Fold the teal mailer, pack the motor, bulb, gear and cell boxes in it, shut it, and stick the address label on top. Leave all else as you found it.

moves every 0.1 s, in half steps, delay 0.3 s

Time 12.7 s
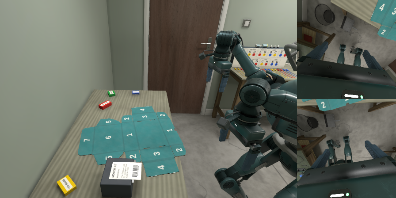C529 R584589444499600500481500598110e621547508 L571606352500600500482500598110e632563309

hold
R500496500 L500494500
R500482500e500482500 L500482500e500482500
R500464500e500464500 L500466500e500464500
R500450500e500454500 L500452500e500454500
R500448500e501454497 L500448500e499454503
R500452500e501456497 L500450500e499456503
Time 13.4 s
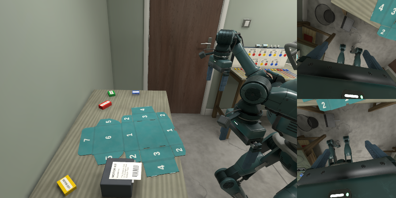C529 R584586444499600500481500598110e621546508 L571603352500600500482500598110e632561309

R500458500e500458500 L500456500e500458500
R500460500e498458501 L500458500e500458500
R500460500e498458501 L500460500e500458500
R500468500e499460503 L500468500e501460497
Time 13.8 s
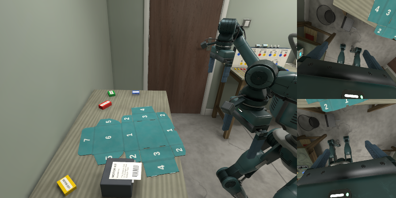C529 R584575444499600500481500598110e621536508 L571593352500600500482500598110e632552309

R500482500e499472503 L500484500e501474497
R500496500
hold
hold
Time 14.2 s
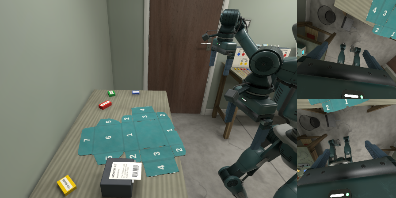C529 R584568444499600500481500598110e621528508 L571585352500600500482500598110e632543309

hold
hold
B501498500
B503495501
B506491501
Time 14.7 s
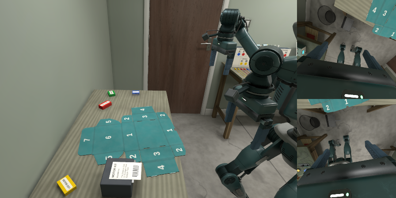C529 R584568444499600500481500598110e621526508 L571585352500600500482500598110e632542309

B509487502
B511483502
B513479503
B516475503
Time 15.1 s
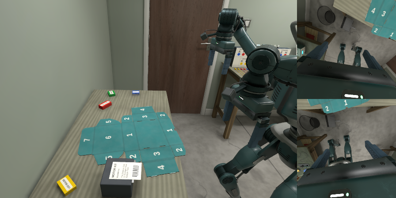C529 R582568446499600500481500598110e619526509 L569585354500600500482500598110e630542310

B518472503
B520469503
B521467504
B522464505
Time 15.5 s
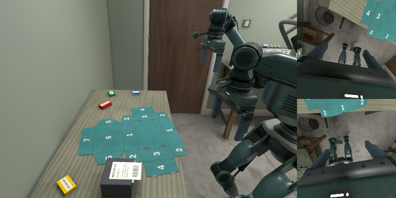C529 R575568453499600500480500598110e612526516 L562585361500600500481500598110e624542317

B524463505
B525462505
B525461505
B525460505
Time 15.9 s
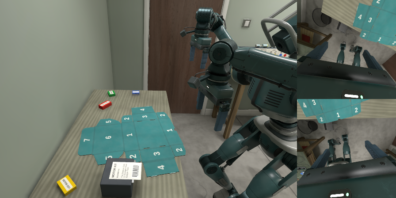C529 R562568464499600500479500598110e599526527 L551585372500600500480500598110e614542328

B525460505
B525461504
B524462504
B524464504
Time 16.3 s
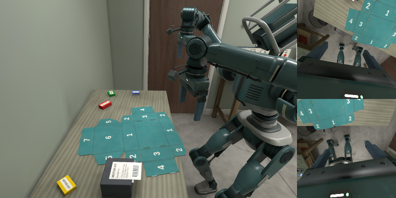C529 R548568476499600500478500597110e584526540 L538585384500600500478500598110e602542341

B522466505
B521468504
B519470504
B517473503
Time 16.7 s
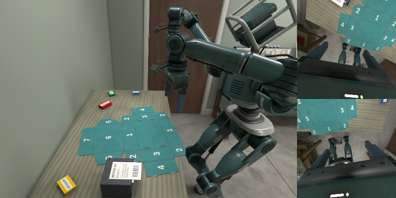C529 R536568487499600500477500597110e570526553 L527585395500600500477500597110e590542354

B515476503
B513480502
B510484502
B507488502
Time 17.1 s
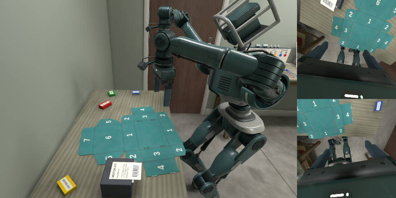C529 R523568497499600500475500597110e557526562 L516585405500600500476500597110e580542364

B505492501
hold
hold
hold
